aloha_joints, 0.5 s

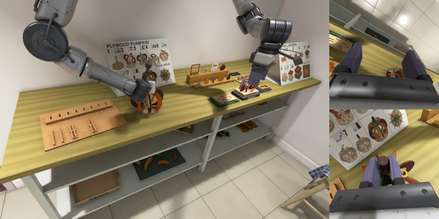R joints -5 36 -70 94 96 -58 62, 12 -68 153, -64 70 -31, 73 68 3, 23. L joints 26 34 -53 109 40 -93 -119, 413 164 280, 5 -4 -100, 12 -99 4, 82. Torso joints 664. Base. Camera 612 -541 555, -57 58 -59, 67 74 7
[0.449, 0.594, -0.919, 1.906, 0.697, -1.628, -2.078, 0.87, -0.083, 0.633, -1.214, 1.644, 1.668, -1.015, 1.085, 0.24, 0.664, 0.000, 0.000, 0.000]

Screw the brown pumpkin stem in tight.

[0.449, 0.594, -0.919, 1.905, 0.697, -1.628, -2.077, 0.27, -0.082, 0.632, -1.214, 1.643, 1.666, -1.013, 1.087, 0.36, 0.664, 0.000, 0.000, 0.000]
